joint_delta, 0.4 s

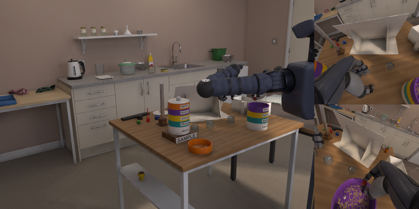R joints 58 19 -59 123 39 -92 74, 451 56 200, -5 34 -94, 97 23 3, 4, tips 16 33 124, 16 58 126, 7 45 62, -10 43 56, -22 42 51. L joints 70 78 -61 138 66 -82 95, 431 260 221, 3 -35 -94, -87 -47 15, 33, tips 15 -23 124, 21 -70 126, 4 -71 126, -12 -71 121, -28 -73 109. Torso joints 682. Base. Camera -1075 1116 654, 93 -24 -26, -26 -97 -4

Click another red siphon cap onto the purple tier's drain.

R483480470518483518489496t501511497i502487496 L445711484526501613517499t500500500i500500500m500500500r500500500l500499501
